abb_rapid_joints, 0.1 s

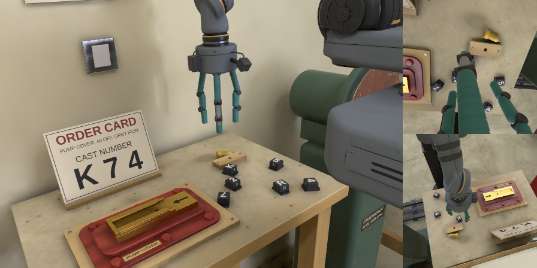R joints 0 -5 37 113 -10 36 -54, 561 26 1014, -1 -1 -100, 77 -64 0, 81. Torso joints 906. Base. Camera -86 520 1318, 77 -51 -38, -58 -82 -6
MoveAbsJ [0.2,-4.8,36.7,113.1,-9.8,35.7,-54.5], vmax, fine, tool0;
g_MoveTo 80.5;
Set_torso [906.1];
Set_base [0.0,0.0,0.0];

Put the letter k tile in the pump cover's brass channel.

MoveAbsJ [3.6,-8.2,45.2,116.8,-5.9,20.8,-70.0], vmax, fine, tool0;
g_MoveTo 47.6;
